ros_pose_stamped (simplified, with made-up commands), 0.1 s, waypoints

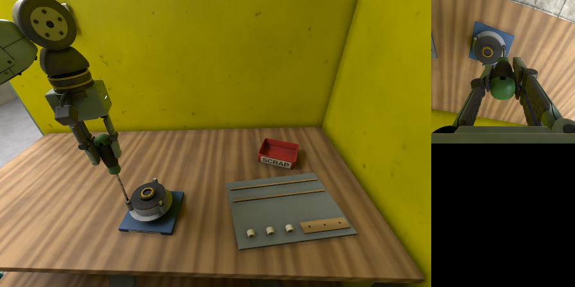R 612 197 245, 1 0 -100, -52 85 0, 31. Base. Camera 359 -165 511, 75 30 -58, 33 -94 -6
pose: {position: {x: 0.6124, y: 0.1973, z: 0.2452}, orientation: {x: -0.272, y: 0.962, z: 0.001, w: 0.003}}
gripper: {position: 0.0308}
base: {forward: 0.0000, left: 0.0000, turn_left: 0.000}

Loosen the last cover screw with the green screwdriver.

pose: {position: {x: 0.6120, y: 0.1993, z: 0.2422}, orientation: {x: -0.508, y: 0.861, z: 0.002, w: -0.001}}
gripper: {position: 0.0216}
base: {forward: -0.0004, left: -0.0002, turn_left: 0.000}
